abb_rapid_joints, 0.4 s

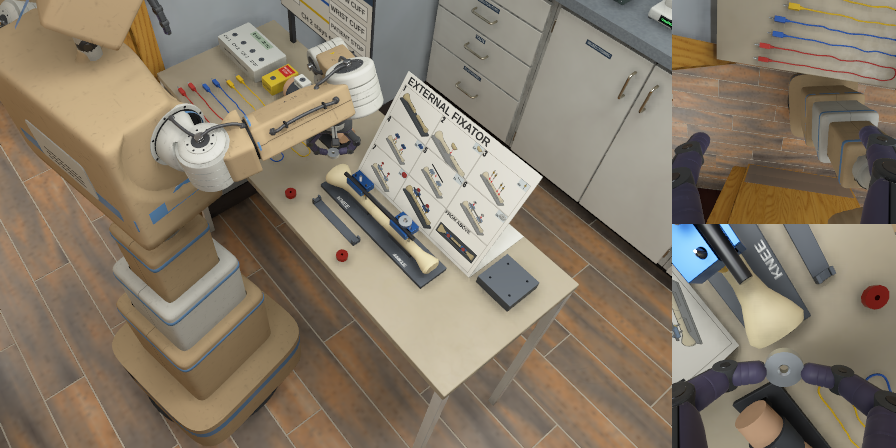R joints 99 24 -118 93 -65 6 25, 411 -226 97, 0 0 -100, -68 73 0, 26, tips 0 -22 129, 0 21 130. L joints 146 41 -118 127 -75 39 -100, 298 282 326, 0 0 -100, 0 -100 0, 126, tips 0 75 146, 0 -74 147. Torso joints 591. Base. Camera -339 -887 1215, 43 38 -82, 66 -76 0
T_ROB_R: MoveAbsJ [98.9,24.2,-117.5,92.7,-65.5,6.3,24.9], vmax, fine, tool0;
T_ROB_R: g_MoveTo 26.0;
T_ROB_R: Set_thumb [0.0,-21.7,129.4];
T_ROB_R: Set_index [0.0,20.9,130.2];
T_ROB_L: MoveAbsJ [145.9,41.3,-118.2,126.9,-75.2,38.5,-99.7], vmax, fine, tool0;
T_ROB_L: g_MoveTo 126.1;
T_ROB_L: Set_thumb [0.0,74.6,146.0];
T_ROB_L: Set_index [0.0,-74.1,146.5];
Set_torso [590.7];
Set_base [0.0,0.0,0.0];

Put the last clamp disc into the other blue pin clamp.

T_ROB_R: MoveAbsJ [107.1,38.6,-119.7,99.9,-69.4,9.5,9.7], vmax, fine, tool0;
T_ROB_R: g_MoveTo 10.5;
T_ROB_R: Set_thumb [0.0,-17.3,127.6];
T_ROB_R: Set_index [0.0,13.5,127.2];
T_ROB_L: MoveAbsJ [145.9,41.3,-118.2,126.8,-75.2,38.5,-99.7], vmax, fine, tool0;
Set_base [0.1,0.2,0.0];
